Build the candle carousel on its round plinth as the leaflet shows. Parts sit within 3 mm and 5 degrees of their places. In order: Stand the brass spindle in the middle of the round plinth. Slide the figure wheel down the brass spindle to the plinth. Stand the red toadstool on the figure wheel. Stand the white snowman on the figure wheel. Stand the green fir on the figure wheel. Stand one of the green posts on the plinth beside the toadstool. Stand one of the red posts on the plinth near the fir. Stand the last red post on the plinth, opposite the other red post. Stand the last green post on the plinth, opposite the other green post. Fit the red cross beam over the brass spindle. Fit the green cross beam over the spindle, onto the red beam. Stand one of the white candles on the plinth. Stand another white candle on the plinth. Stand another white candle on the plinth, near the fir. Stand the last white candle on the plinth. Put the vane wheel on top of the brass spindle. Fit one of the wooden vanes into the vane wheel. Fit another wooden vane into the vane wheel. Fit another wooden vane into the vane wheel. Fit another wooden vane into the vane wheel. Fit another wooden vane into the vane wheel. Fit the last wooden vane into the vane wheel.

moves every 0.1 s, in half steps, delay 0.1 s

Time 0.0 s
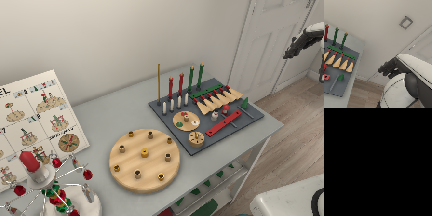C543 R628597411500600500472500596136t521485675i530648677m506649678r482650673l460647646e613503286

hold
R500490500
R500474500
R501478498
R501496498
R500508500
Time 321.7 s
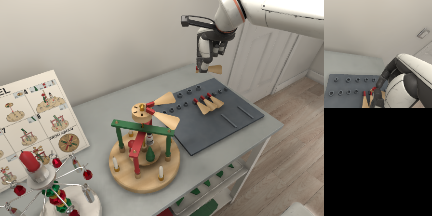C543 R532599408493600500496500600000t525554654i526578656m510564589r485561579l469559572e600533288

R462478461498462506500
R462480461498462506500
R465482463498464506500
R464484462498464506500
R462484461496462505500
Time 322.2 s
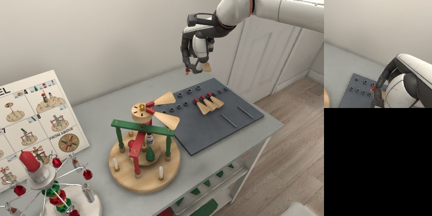C543 R521593397491600497461500592000t525554654i526578656m510564589r485561579l469559572e602532285

R462484461497462503500
R463484464497462503500
R463486464496464505500
R463490464495464503500
R464490462495464503500
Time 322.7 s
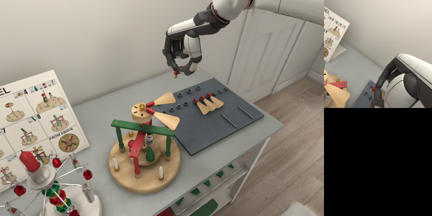C543 R511589387492599492431500572000t525554654i526578656m510564589r485561579l469559572e600533286

R462492461495462503500
R462492461495462503500
R461494462495464503500
R461494462495462503500
R463496464496462502500
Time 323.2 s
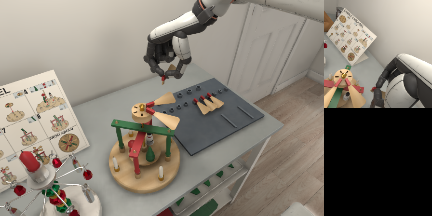C543 R500587376494599487410500543000t525554654i526578656m510564589r485561579l469559572e596533292

R461500462496464502500
R461502460495464503500
R464506462494464501500
R464510465494466501500
R472520471496472502500
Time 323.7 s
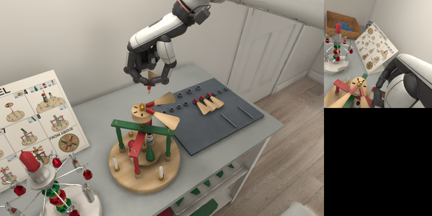C543 R489588365499599484400501509000t525554655i526578656m510564589r485561579l469559572e588536300

R484522482496482502500
R495514491497492500500
hold
R503498500
hold
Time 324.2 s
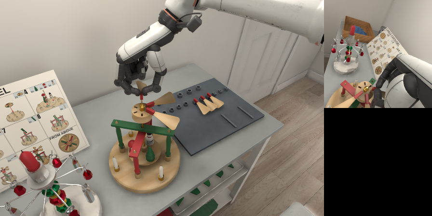C543 R485592362501598482400501497000t525554655i526578656m510564589r485561579l469559572e586537302

hold
hold
hold
R506498499
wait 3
R503500500499500504500
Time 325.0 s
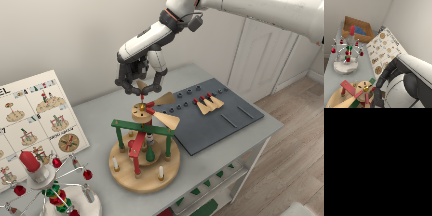C543 R486592362501598482400500498000t525554655i526578656m510564589r485561579l469559572e586537302

R506504499498502512500
R507506498498502514500
R504504498
R500502500
R499502502
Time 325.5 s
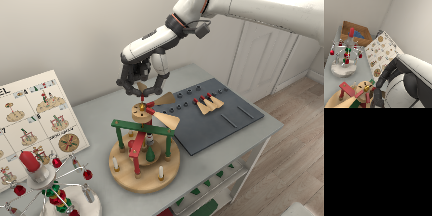C543 R486593362493598481400493498000t525554655i526578656m510564589r485561579l469559572e588536300

R502502501
R502502501
R500502500503500500500
R503500497509500502500
R504500493516500503500
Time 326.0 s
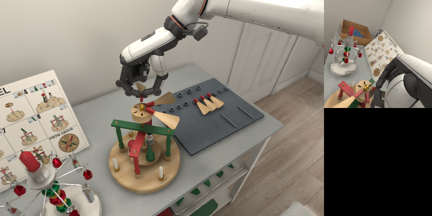C543 R485594363493598484400493498000t525554655i526578656m510564589r485561579l469559572e589536299

R505500488520500501500
R503504490520502501500
R502498501497500500500
hold
hold
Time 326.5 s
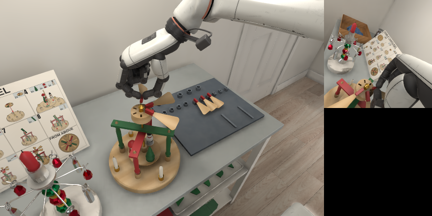C543 R485594362493599490400493498000t525554655i526577656m510564589r485561579l469559572e591535296

hold
hold
hold
R504496495507500501500
R504496493514500502500
hold
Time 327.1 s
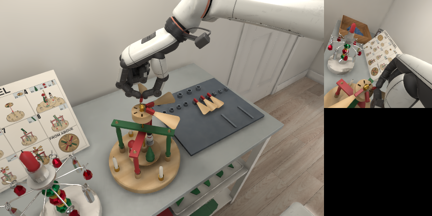C543 R485594362492599493400492497000t525554655i526577656m510564589r485561579l469559572e592534294

R503498497
R503498500
hold
hold
R503500500
R501502498
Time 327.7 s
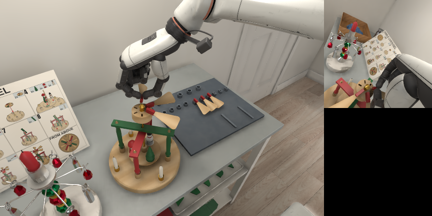C543 R486594362492600496400492497000t525554655i526577656m510564589r485561579l469559572e593534294

R501504498
R501504498501502498500
R503506500503502500500
R503496500500500500500
hold
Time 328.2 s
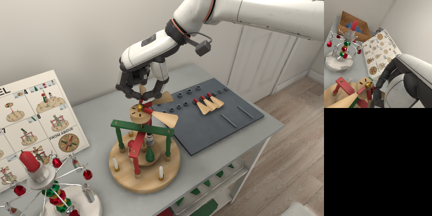C543 R485595362492600497400492498000t525553655i527576655m510564589r485561579l469559572e593534293

hold
Rt500510494i501494498
hold
hold
hold
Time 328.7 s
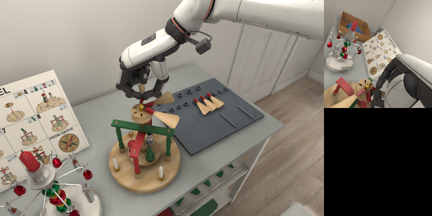C543 R485594362493600496400493498000t524553655i526577656m510564589r485561579l469559572e593534294

R503496500
hold
hold
hold
hold
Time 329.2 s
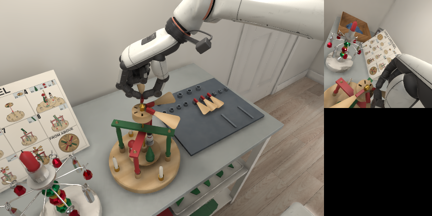C543 R486594362493600496400493498000t524554655i526577656m510564589r485561579l469559572e593534294

R503502500
hold
R501504498
R501506498502500501500
R503498500500500500500
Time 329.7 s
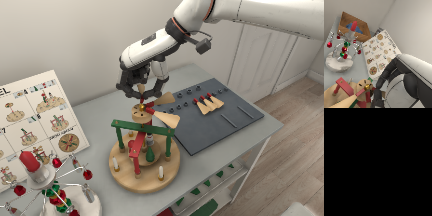C543 R485594362492600496400492498000t524553655i526577656m510564589r485561579l469559572e593534294

R503496500
hold
hold
hold
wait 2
R501498498
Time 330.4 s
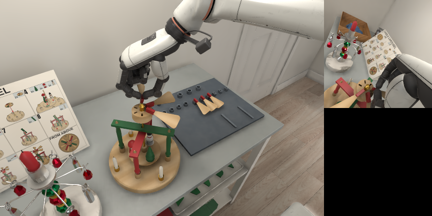C543 R485594362493600496400492498000t524553655i526577656m510564589r485561579l469559572e593534294

hold
Rt502511494i501494498
R503498500
hold
hold
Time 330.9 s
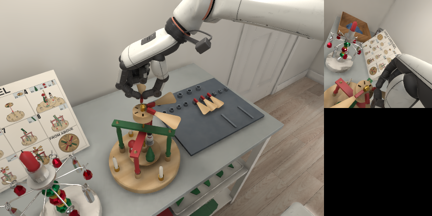C543 R485594362493600496400492498000t524554654i526578657m510564589r485561579l469559572e593534294

R503494500497500500500
R502488501494500501500
R503486505484498500500t502509495i501492495
R504490508474498500500
R504496508478500498500
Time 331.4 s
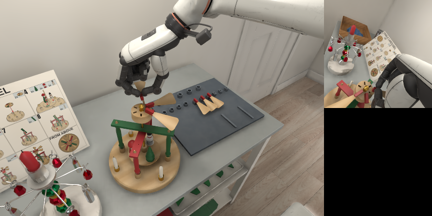C543 R486592362493599488400492498000t523555653i526578658m510564589r485561579l469559572e591535296

R503498503490500499500
Rt503507497i502491494
hold
Rt501503501
R502498501491500495500t500502502i502490494
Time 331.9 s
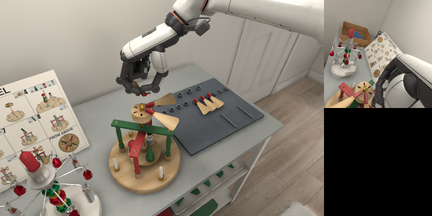C543 R486592362493598481400493498000t525561649i526578658m510564589r485561579l469559572e588536300

R500500503481498489500
R501502506473496485500
R502500504470496483500
R500500503470496483500
R500502500472496484500
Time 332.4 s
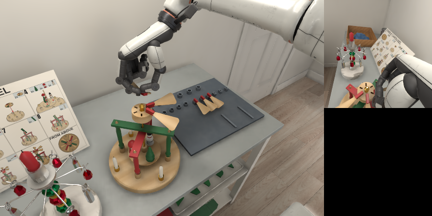C543 R486592362505592461400504496000t525561650i526578659m510564589r485561579l469559572e581541311

R502502501481498489500
hold
hold
hold
R503480500
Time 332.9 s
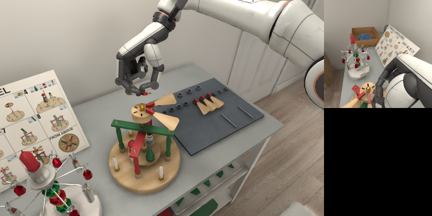C543 R486592362511586451401510494000t525561650i526578659m510564589r485561579l469559572e575546319

R510462503499500502500
R533460514496504507500
R555472528493508515500
R576496537489510519500
R591522544489510522500
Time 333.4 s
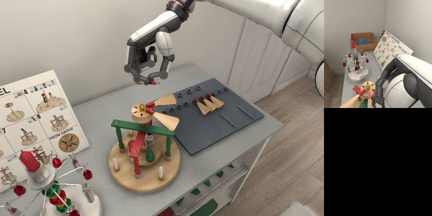C543 R496585367500584446400500499000t525561650i526578659m510564589r485561579l469559572e582544318

R592544545489512522500
R589556543489512522500
R583566538491510521500
R576570534492508516500
R570576532493506515500
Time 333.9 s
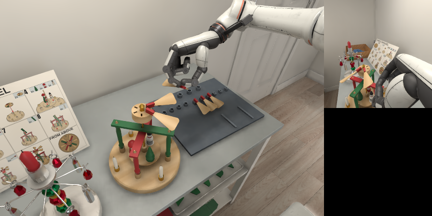C543 R518601379477577440403479511000t525561650i526578659m510564589r485561579l469559572e593542320

R562582528496506515500
R556590526496506515500
R549592523495506512500
R543598517495504509500
R534598513498504506500
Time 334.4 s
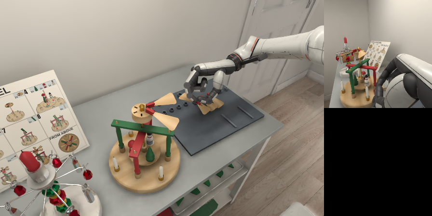C543 R532625386463570438407467518000t525561650i526578659m510564589r485561579l469559572e598549332

R524598509499502504500
R516594506500502503500
R509578502
R503554500
R501526498503500500500
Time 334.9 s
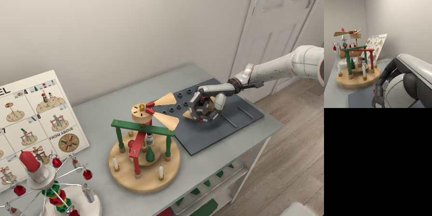C543 R536648388460568438409464520000t525561650i526578659m510564589r485561579l469559572e599558343

R500506497
hold
hold
hold
hold
hold
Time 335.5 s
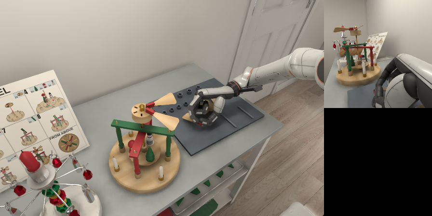C543 R536649387460568439409464520000t525561650i526578659m510564589r485561579l469559572e599558343

R498498499
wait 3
R501500498
R501506498
R501510498
R500510497
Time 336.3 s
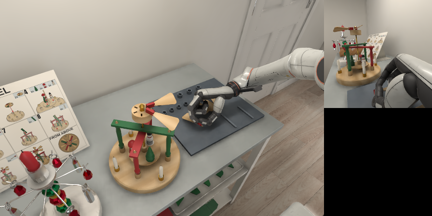C543 R536650388460568439409464520000t525561650i526578659m510564589r485561579l469559572e598558343

R501508496
R503506497
R501506498
R500506500
R500508497
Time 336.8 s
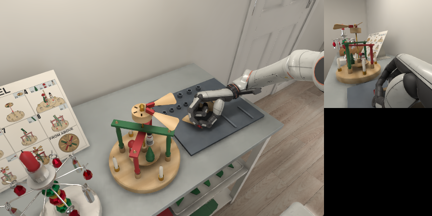C543 R536653387460568439409464520000t525561650i526578659m510564589r485561579l469559572e598559344

R500506497
hold
hold
Rm500500501
Rt500498503i501494495m500499505r500499502l501498503
Rt499491504i500502497m499500510r500498505l501498505
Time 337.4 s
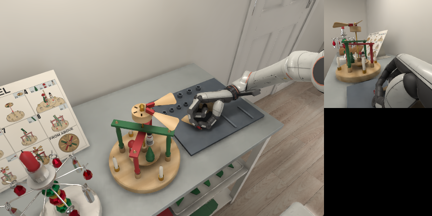C543 R535654387460568439409464520000t525561650i526578659m510563590r485561580l469559573e598560345

R501496498t500488505i500506498m499498513r500497512l501497511
Rt500486505i500506497r500497511l501498509
R501494498t500492503m500499507
Rt500497501i500501500r500500503l501500502
Rr500500502l500500501
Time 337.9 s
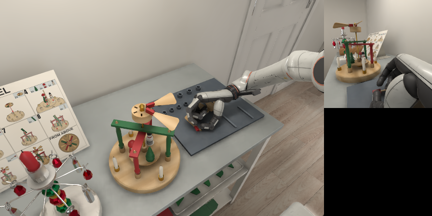C543 R536653387460568439409464520004t525548655i526585656m509561604r486557592l470556584e598560344

Rt500501500
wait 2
R500478497l501500500
R500458500t500500499
R499452502505502497500
R497460503509504492500
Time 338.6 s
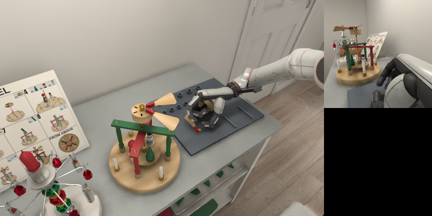C543 R535648388460569439409464520003t525549655i526585657m509561605r486557594l470556584e599556341

R494466508515506489500
R493476512521510484500
R490482512524510481500
R490484512525512479500
R488490514525512479500
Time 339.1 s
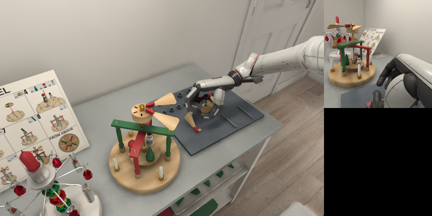C543 R534642392467583455406475522003t525549654i526585657m509561605r486557594l470556584e598546328

R488490514527512481500
R488494514528512479500
R490496512526512478500
R488500514526510478500
R488504514526510478500
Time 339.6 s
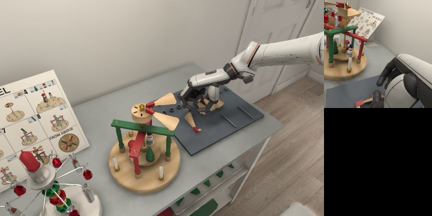C543 R531641397482596479405488528003t525549654i526585657m509561605r486557594l470556584e596540315

R488506514524512478500
R490510512522510479500
R492516509518508484500
R496518505513506490500
R499510502507502495500
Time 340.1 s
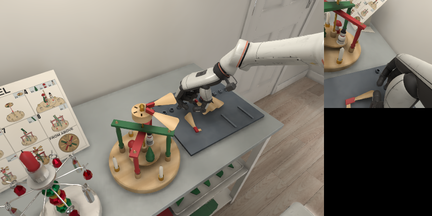C543 R529644402498600497406499535003t525549654i526585657m509561605r486557594l470556584e595537309

hold
hold
R500500497
R501502498
R513508500500502500500
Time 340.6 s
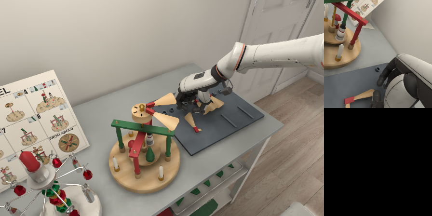C543 R529646402500600500407500536003t525549654i526585657m509561605r486557594l470556584e594537308

R523516504500506500500
R520518504
R516520503502504501500
R514518502
R516518500
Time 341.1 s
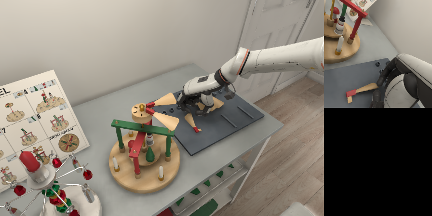C543 R534651403500600500408500539003t525549654i526585657m509561605r486557594l470556584e595538309

R514516502
R512516502
R510518501
R508516499
R506498499
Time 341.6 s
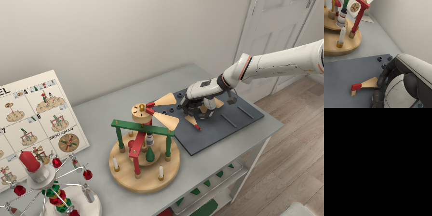C543 R536656404500600500408500539003t525549654i526585657m509561605r486557594l470556584e595538311

R501480498
R500466497498498499500
R500462497497494497500
R499466494495486493500
R497472487489478488500
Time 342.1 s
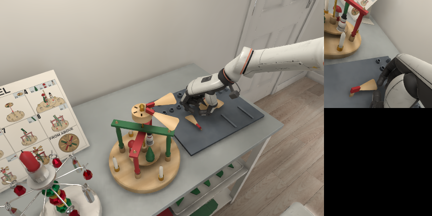C543 R536649403502600498406503534003t525549654i526585657m509561605r486557594l470556584e595538310

R497480485486472486500
R497486485487470484500
R498490483486470483500
R497490482487468481500
R497494482488468480500
